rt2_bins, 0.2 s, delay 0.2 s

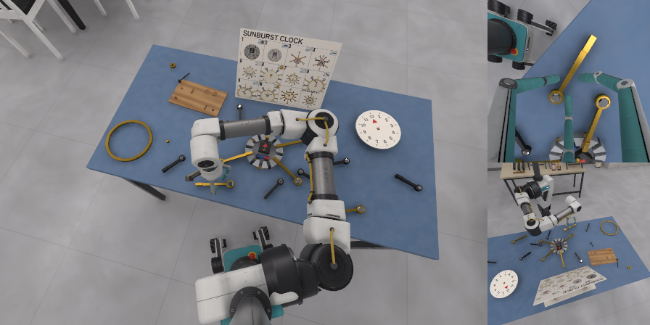R 417 37 870, 0 0 -100, 98 -21 0, 38, tips 0 -25 199, 22 13 200, -22 13 199. Base. Camera 142 -16 1752, 35 -8 -93, -22 -98 0

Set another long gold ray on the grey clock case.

0 128 127 116 128 128 128 201 128 128 128 128 128 128 128 128 128 128 128 128
